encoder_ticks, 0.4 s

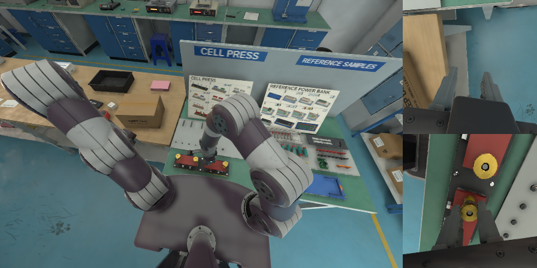R joints -44 26 35 109 -5 11 113, 285 23 912, 0 -2 -100, 90 44 0, 25. L joints 54 34 -7 137 -145 -19 -11, 269 410 990, 15 -10 -98, -96 23 -17, 39. Torso joints 780. Base. Camera 11 12 1641, 52 9 -85, 16 -99 0
1546,2339,2443,3286,1992,2177,3331,25,2667,2431,1972,3607,393,1837,1917,39,780,0,0,2048

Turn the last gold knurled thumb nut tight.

1545,2339,2445,3283,2025,2176,3440,18,2668,2432,1972,3606,392,1836,1918,39,780,0,0,2048
